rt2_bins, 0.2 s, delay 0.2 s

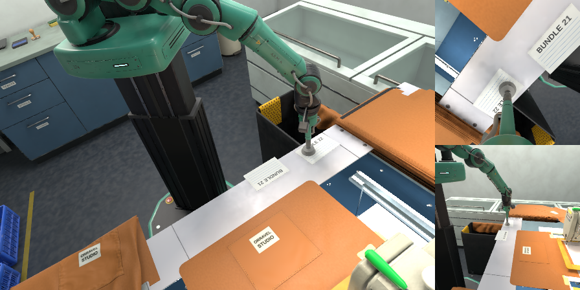R -1 539 2, 1 3 -100, 0 -100 -3, 40. Camera 668 553 725, -65 -32 -69, -25 95 -20

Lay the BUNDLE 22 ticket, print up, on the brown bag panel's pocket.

0 128 128 128 128 128 128 0
